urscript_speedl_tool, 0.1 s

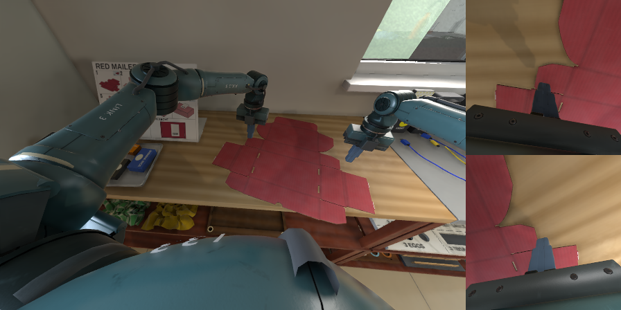R 416 403 377, 0 100 0, 93 0 -36, 0. L 73 402 507, 0 100 0, 93 0 -37, 0. Base. Head 21 46. Camera 447, 0 72 70, 100 0 0

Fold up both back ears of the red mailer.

speedl(in_tool([-0.011, 0.002, 0.020, 0.00, 0.00, 0.00]), a=5) # right
rq_move(255) # right
speedl(in_tool([-0.001, -0.007, 0.022, 0.00, 0.00, 0.00]), a=5) # left
rq_move(255) # left
set_base([0.000, 0.000, 0.00])
set_head([0.00, 0.00])
